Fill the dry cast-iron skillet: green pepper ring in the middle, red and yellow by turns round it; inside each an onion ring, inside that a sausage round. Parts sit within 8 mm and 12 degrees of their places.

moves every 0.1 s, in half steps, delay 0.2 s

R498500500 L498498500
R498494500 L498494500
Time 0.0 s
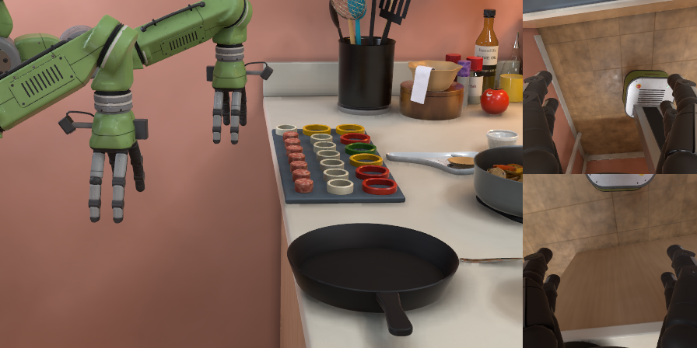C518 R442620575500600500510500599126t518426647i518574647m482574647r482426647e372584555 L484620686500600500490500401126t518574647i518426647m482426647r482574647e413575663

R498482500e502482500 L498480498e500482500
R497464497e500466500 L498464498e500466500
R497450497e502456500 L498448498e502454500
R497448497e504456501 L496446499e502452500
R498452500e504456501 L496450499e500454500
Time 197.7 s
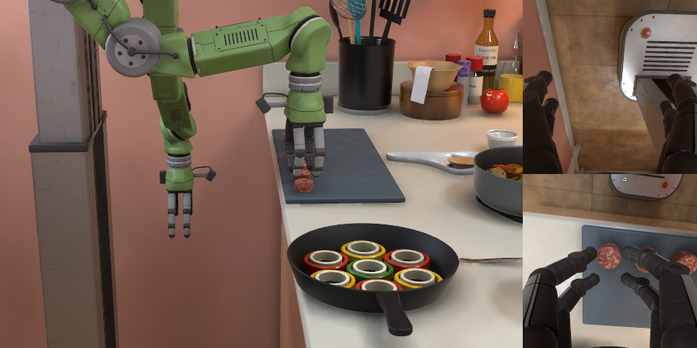C518 R521624629500600500483500599027t518478647i518521647m482521647r482479647e444566626 L450697747500600500503500400126t518574647i518426647m482426647r482574647e449579693

hold
hold
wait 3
R500500498
hold
hold
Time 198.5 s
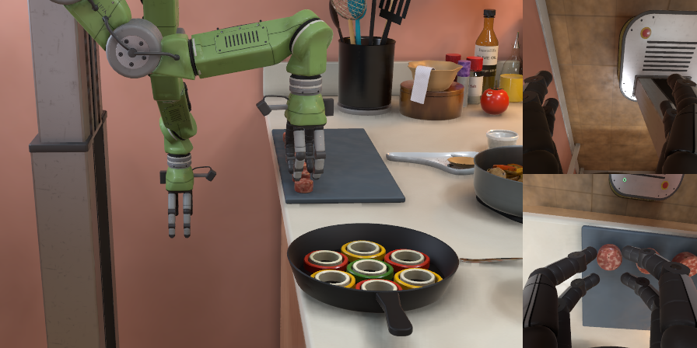C518 R521625629500600500483500599027t518478647i518521647m482521647r482479647e444566626 L451697747500600500503500400126t518574647i518426647m482426647r482574647e449579693

hold
R500508502
R498516502
R498520502e498520500 Le500498500
R500518502e498522500 Le500496500
R500514502e500520500 Le500496500
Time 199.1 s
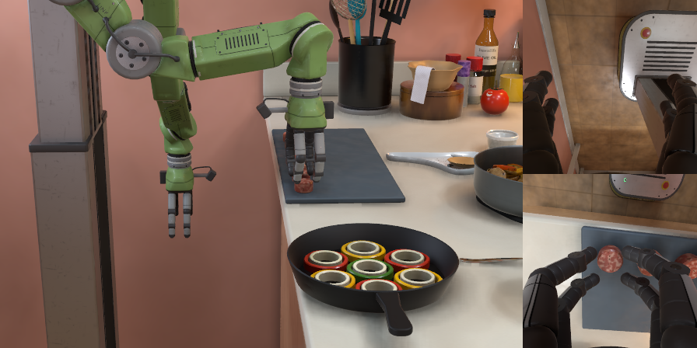C518 R521626629500600500483500599027t518478647i518521647m482521647r482479647e444567626 L451697747500600500503500400126t518574647i518426647m482426647r482574647e449579693

R500508500
R500506500
hold
hold
hold
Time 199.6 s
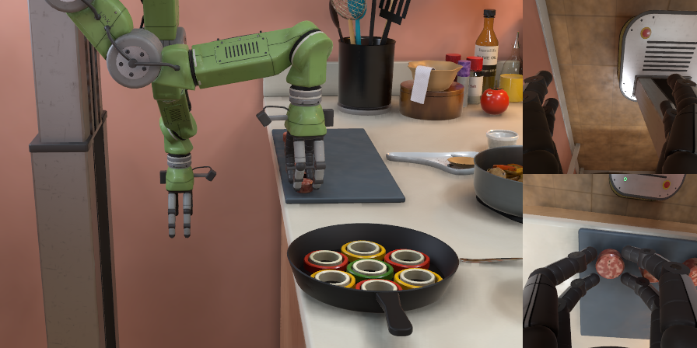C518 R521630629500600500483500599027t518478647i518521647m482521647r482479647e444571626 L451697746500600500503500400126t518574647i518426647m482426647r482574647e449579694

Rt500505500i500495500m500495500r500505500
hold
Rt500505500i500495500m500495500r500505500
Rt500505500i500495500m500495500r500505500
Rt500505500i500495500m500495500r500505500
Rt500505500i500495500m500495500r500505500
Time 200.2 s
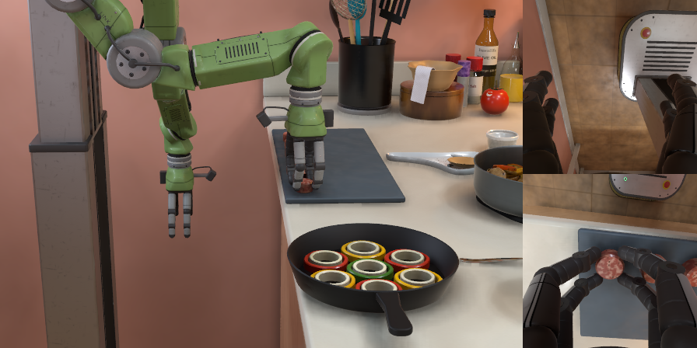C518 R521630629500600500483500599018t518483647i518517647m482517647r482483647e444571626 L451697747500600500503500400126t518574647i518426647m482426647r482574647e449579694

Rt500501499i500498499m500498499r500502499
Rt500504498i500494497m500493497r500506497
Ri500494497
Rt500505499i500494498r500506498
hold
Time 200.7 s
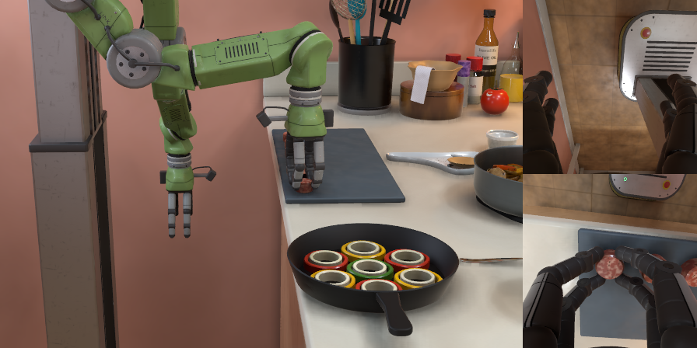C518 R521630629500600500483500599011t518487646i518513646m482513646r482487646e444571626 L451697747500600500503500400126t518574647i518426647m482426647r482574647e449579694

hold
hold
R498480502 Le500492508
R504460501e504488499
R530448503
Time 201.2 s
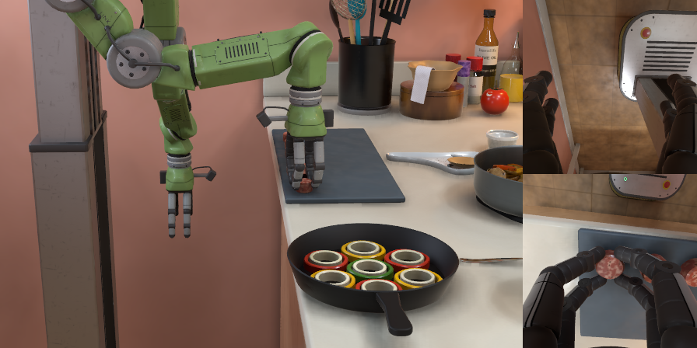C518 R521630629500600500483500599009t519488647i518513646m482512646r482488646e444571626 L451697747500600500503500400126t518574647i518426647m482426647r482574647e449579694

R561452504
R589464496
R602482482
R601494459
R592498439
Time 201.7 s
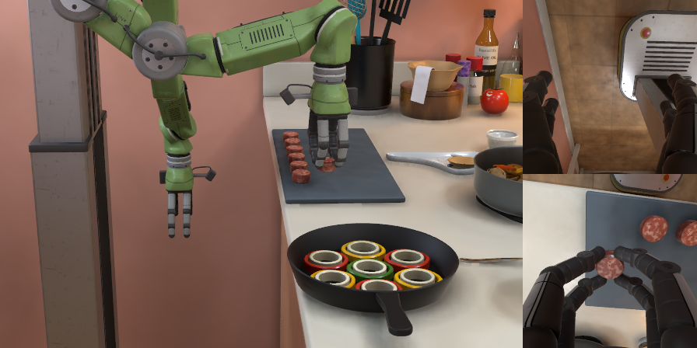C518 R534619628499600500483500599009t519488647i518512646m482512646r482488646e456568626 L450697747500600500503500400126t518574647i518426647m482426647r482574647e449578694

R570498417498502498500
R549498402
R527498391
R512498386
R499500385
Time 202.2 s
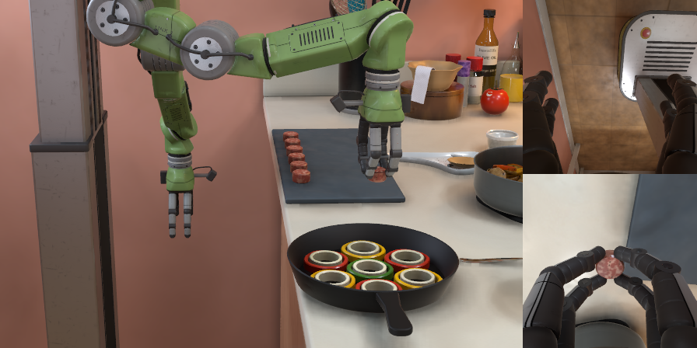C518 R554619609499600500484499599008t519488647i518512646m482512646r482488646e478567623 L451697747500600500503500400126t518574647i518426647m482426647r482574647e449578694

R491500385
R483500385
R479500386
R472500389
R469498391
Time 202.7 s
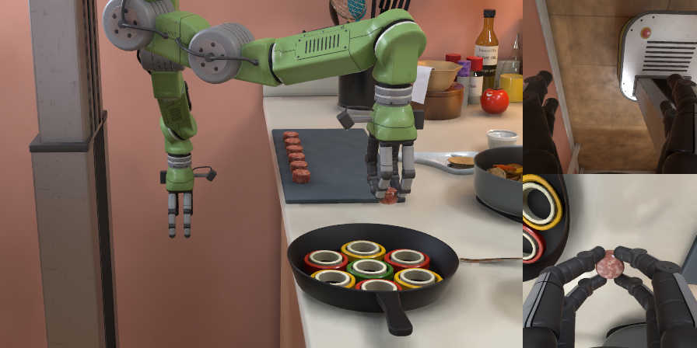C518 R553619583500600501484499599008t519488647i518512646m482512646r482488646e484566613 L451697746500600500503500400126t518574647i518426647m482426647r482574647e449578694

R468498390
R465498392
R463500399
R465500408t500504498r500504499
R473504428
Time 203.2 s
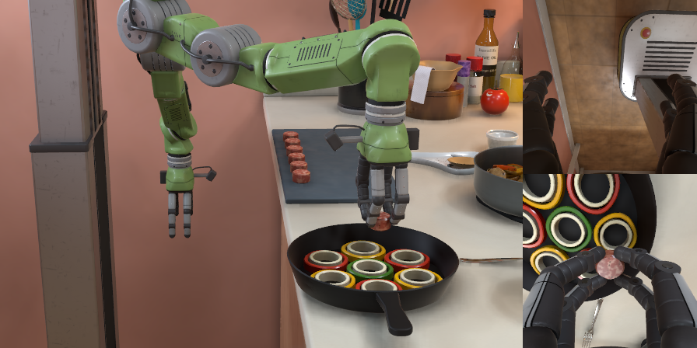C518 R545619551500600501484499599008t519488647i518512646m482512646r482488646e486565601 L451697746500600500503500400126t518574647i518426647m482426647r482574647e449578694

R480506450
R487508477
R495508495
hold
R499502504
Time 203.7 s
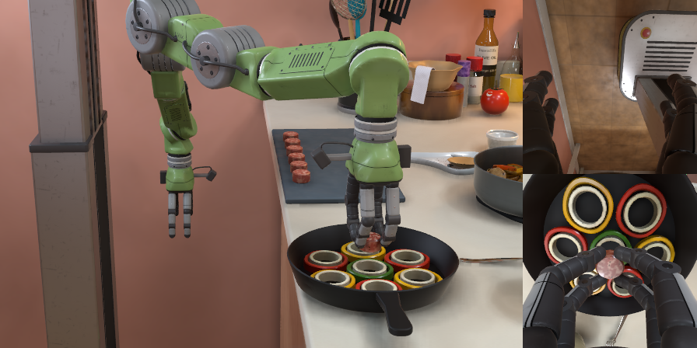C518 R540621537500600500484500599008t519489646i518512646m482512646r482488646e487564592 L451697746500600500503500400126t518574647i518426647m482426647r482574647e449578694

hold
hold
hold
hold
R497496503
hold
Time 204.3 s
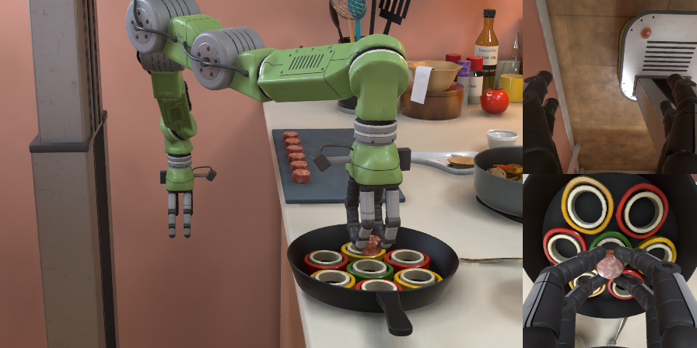C518 R540622537500600500484500599008t519489646i518512646m482512646r482488646e487565592 L451697746500600500503500400126t518574647i518426647m482426647r482574647e449578694

R497496503
hold
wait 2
R498510502
R498522502
R500528502
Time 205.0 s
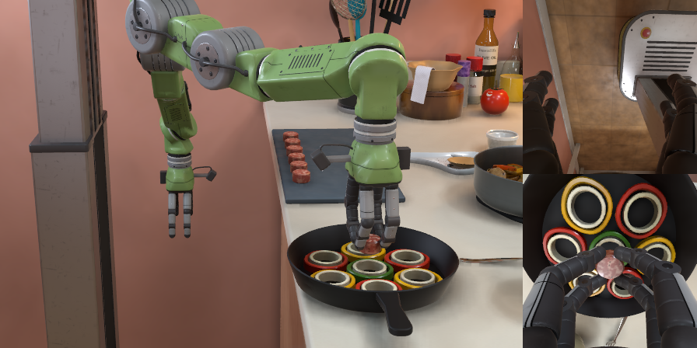C518 R540621537500600500484500599008t519489646i518512646m482512646r482488646e487565592 L451697746500600500503500400126t518574647i518426647m482426647r482574647e449578694

R500526502
R498520502
R497514503
R497506503
R497504503t499502499i501497499m501496499r501503499
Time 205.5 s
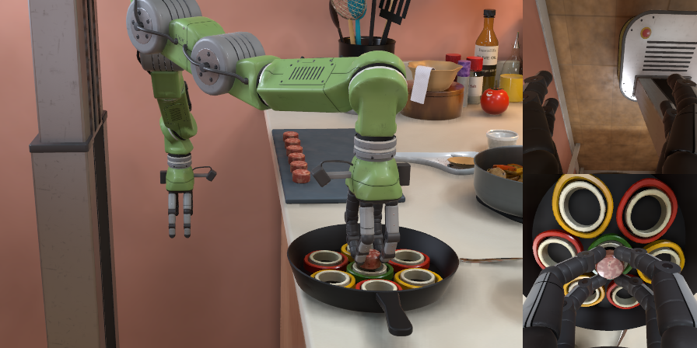C518 R540628537500600500484500599008t519489646i518512646m482512646r482488646e487567592 L451697746500600500503500400126t518574647i518426647m482426647r482574647e449578694

R498500502t500501500i500499500m500499500r500501500
Rt500499500i500501500m500501500r500499500
Rt500499500i500501500m500501500
Rt500498500i500502500m500502500r500498500
Rt500497500i500503500m500503500r500497500
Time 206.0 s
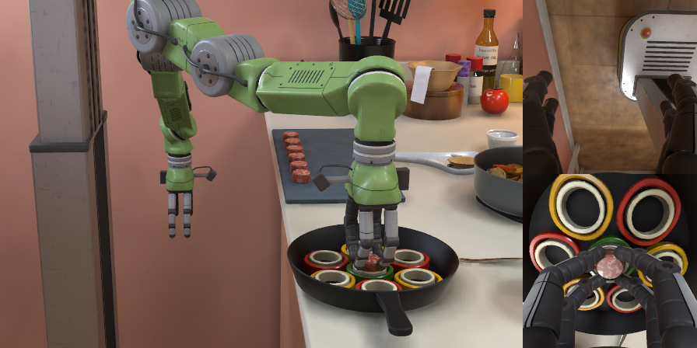C518 R540629537500600500484500599009t519488646i518513646m482513647r482487646e486568593 L451697746500600500503500400126t518574647i518426647m482426647r482574647e449578694

Rt500494500i500506500m500506500r500494500
Ri500505500m500505500
Ri500503500m500503500
hold
hold
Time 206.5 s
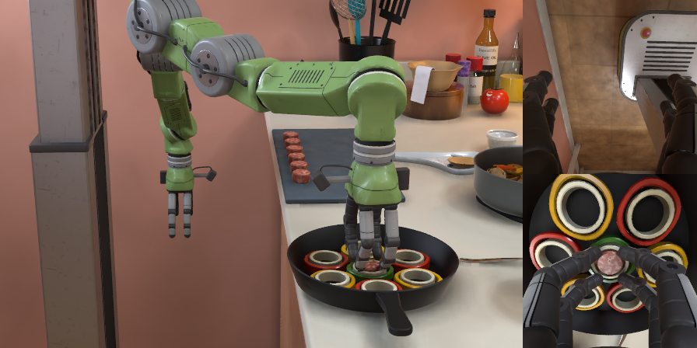C518 R540629537500600500484500599020t519482646i518518646m482518647r482482646e486568593 L451697746500600500503500400126t518574647i518426647m482426647r482574647e449578694

hold
R499476504
R500456510t500497500i500502500m500502500r500498500
R510448539
R520454574m500502500
R526470600
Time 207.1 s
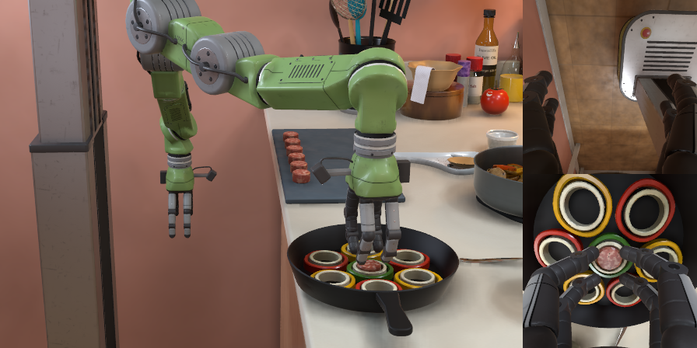C518 R541625538500600500484500599023t519480646i518519646m482519647r482480646e486566593 L451697746500600500503500400126t518574647i518426647m482426647r482574647e449578694

R530484613
R527496617
R525498616e489512549 Le500498500
R521500617
R518498619502500498500
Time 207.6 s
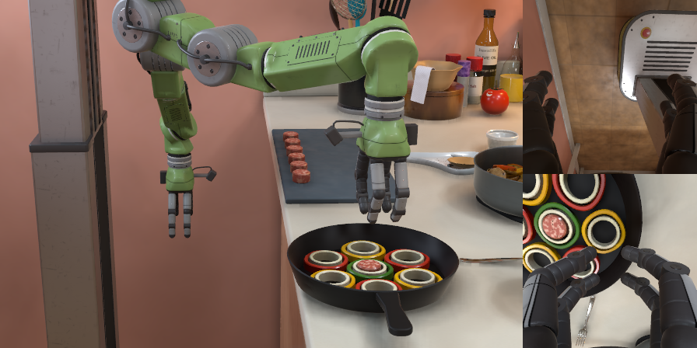C518 R547619562500600499484501599027t519478646i518521646m482521647r482479646e484566605 L451697747500600500503500400126t518574647i518426647m482426647r482574647e449578694

R514498620
R507498621
R499500621
R493500621
R483500619
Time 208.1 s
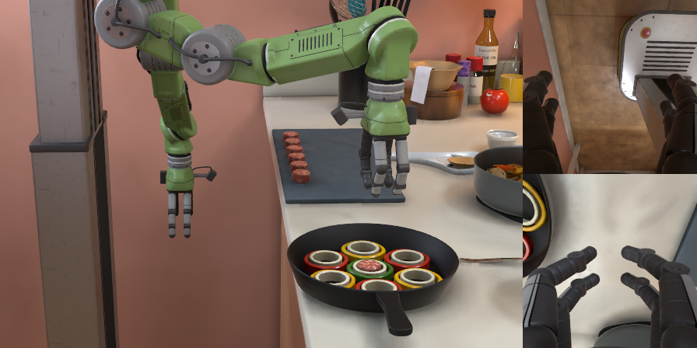C518 R552619592501600499484501599027t519478646i518521646m482521647r482479646e480567617 L451697746500600500503500400126t518574647i518426647m482426647r482574647e449578695

R472498617
R458498612
R444500604
R428502592
R414502581
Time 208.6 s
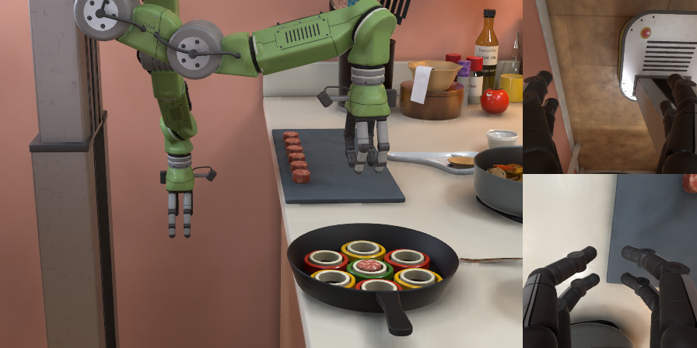C518 R547618622501600499484501599027t519478646i518521646m482521647r482479646e470567626 L451697747500600500503500400126t518574647i518426647m482426647r482574647e449578695

R405506565
R407512549
R428522529
R454528514
R478524507
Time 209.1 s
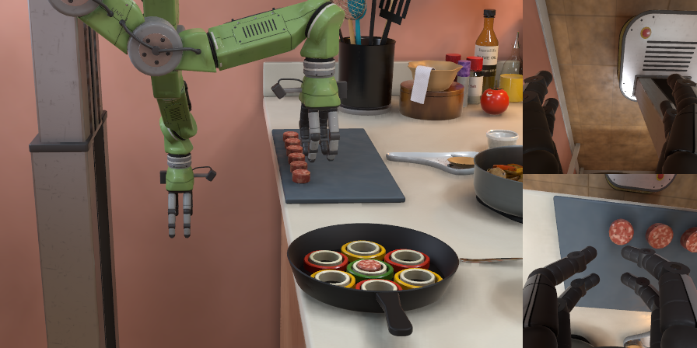C518 R528619640501600499484501599027t519478646i518521646m482521647r482479646e450566626 L451697747500600500503500400126t518574647i518426647m482426647r482574647e449578695

R493516503
hold
R500504500
hold
hold
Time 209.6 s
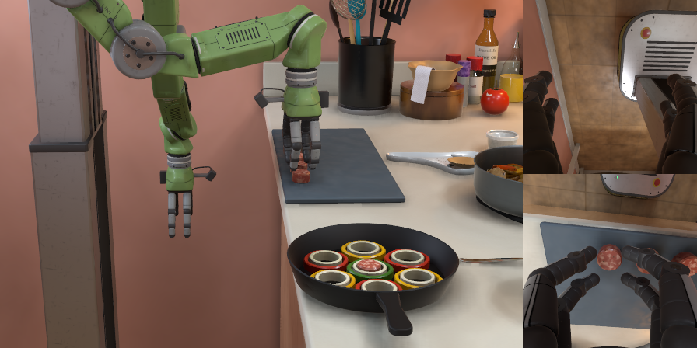C518 R520624643501600500484500599027t519478646i518521646m482521647r482479646e445567624 L451697747500600500503500400126t518574647i518426647m482426647r482574647e449578695

hold
hold
hold
R500502500
hold
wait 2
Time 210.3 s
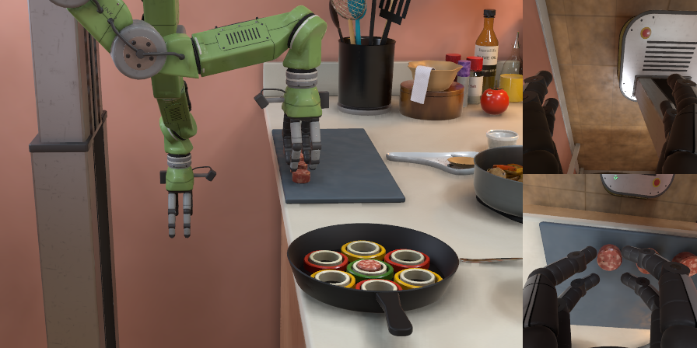C518 R520625643501600500484500599027t519478646i518521646m482521647r482479646e445567624 L451697747500600500503500400126t518574647i518426647m482426647r482574647e449578695

R500508500
R500516500
R500520500e502520500 Le500498500
R498518500e502522500 Le500496500
R500512500e502518500 Le500496500
R500508500
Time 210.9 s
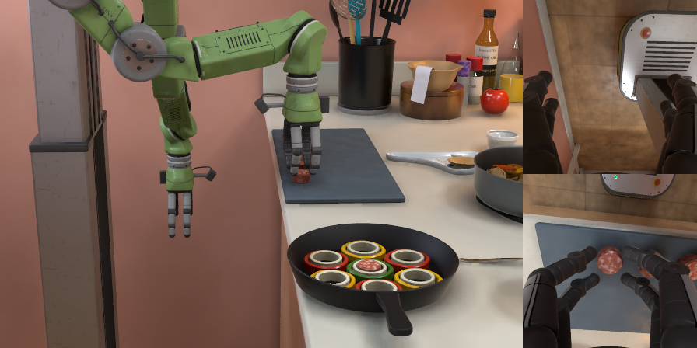C518 R520628643500600500484500599027t519478646i518521646m482521647r482479646e445569624 L451697747500600500503500400126t518574647i518426647m482426647r482574647e449578695

R500506500
hold
hold
R498500502t500502500i500498500m500497500r500503500
Rt500505500i500495500m500495500r500505500
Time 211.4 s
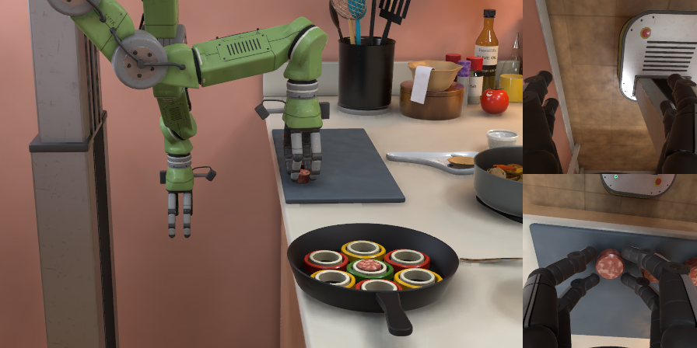C518 R520630643501600500484500599027t519478646i518521646m482521647r482479646e445571624 L451697746500600500503500400126t518574647i518426647m482426647r482574647e449578695

hold
R500500500t500505500i500495500m500495500r500505500
Rt500505500i500495500m500495500r500505500
Ri500495500m500495500r500505500
Rt500505500i500495500m500495500r500505500
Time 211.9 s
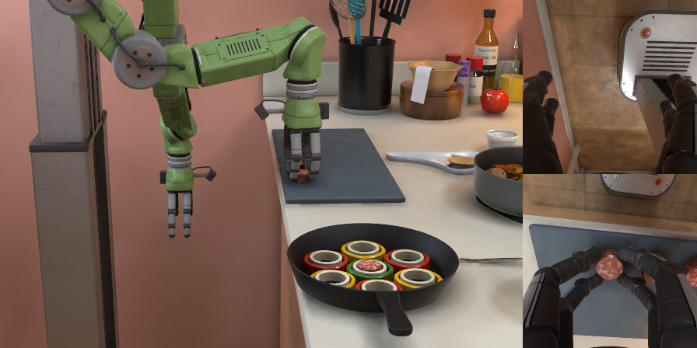C518 R520630643501600500484500599016t519484646i518516646m482516647r482484647e445571624 L451697747500600500503500400126t518574647i518426647m482426647r482574647e449578695

Rt500502500i500497499m500497499r500503499
Rt499503498i500494497m500494497r500506497
hold
hold
Rt500504499i500495498m500495498r500506498
hold
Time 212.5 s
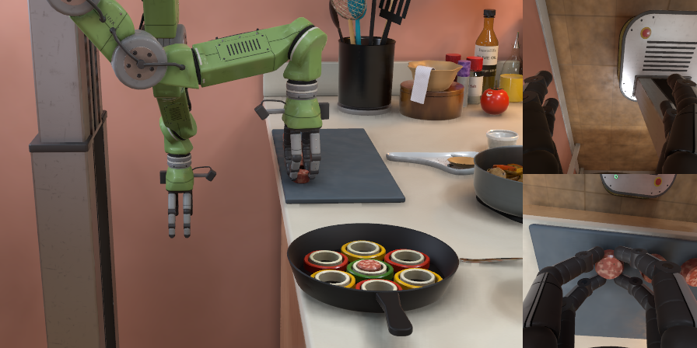C518 R520630643501600500484500599010t518487646i518512646m482512646r482487646e445571624 L451697747500600500503500400126t518574647i518426647m482426647r482574647e449578695

R500496500 Le500492510
R500478500
R504460501e508490502
R527452498e533496509
R559450491e560488516
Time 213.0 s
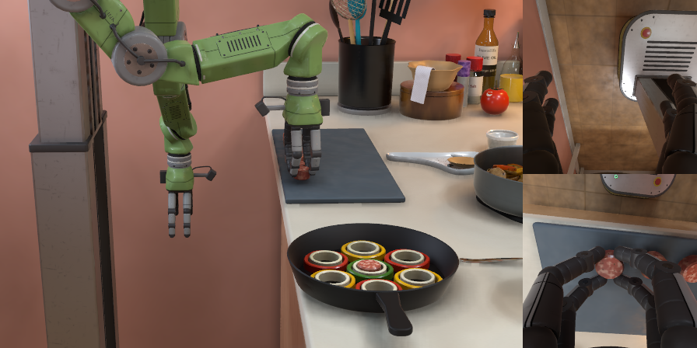C518 R520627643501600500484500599008t519488646i518512646m482512646r482488646e445570624 L451697747500600500503500400126t518574647i518426647m482426647r482574647e449576696

R582466473
R590482455
R583496433
R569498413500500500500
R552500399
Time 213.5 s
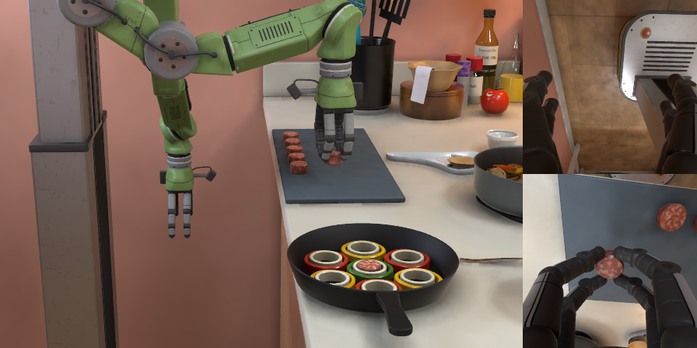C518 R537619636500600500484500599008t519488646i518512646m482512646r482488646e460568627 L451697747500600500503500400126t518574647i518426647m482426647r482574647e449576696

R536500393
R523500390
R517498389
R509500387
R505500386
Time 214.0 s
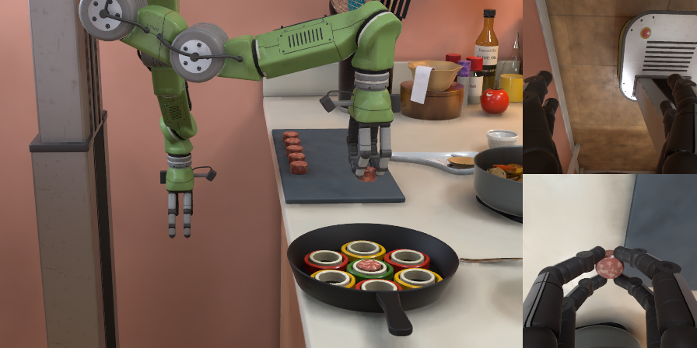C518 R549619610500600501484499599008t519488646i518512646m482512646r482488646e473568623 L451697746500600500503500400126t518574647i518426647m482426647r482574647e449576696

R501500387
R497500387
R493500388
R491500387
R488500389
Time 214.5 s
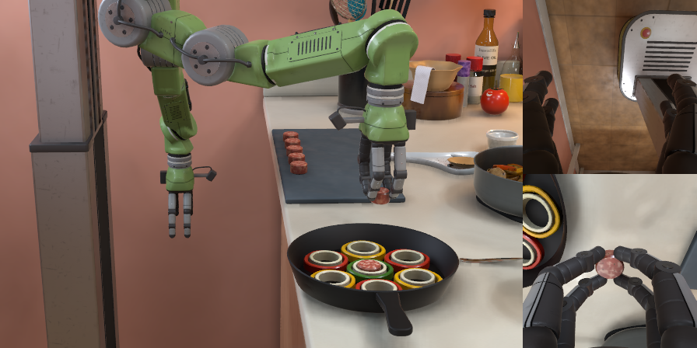C518 R550619580500600501484499599008t519488646i518512646m482512646r482488646e481567614 L451697746500600500503500400126t518574647i518426647m482426647r482574647e449576696

R486500388
R484500388
R482500387
R480498389e520492437 Le500498500
R480498391
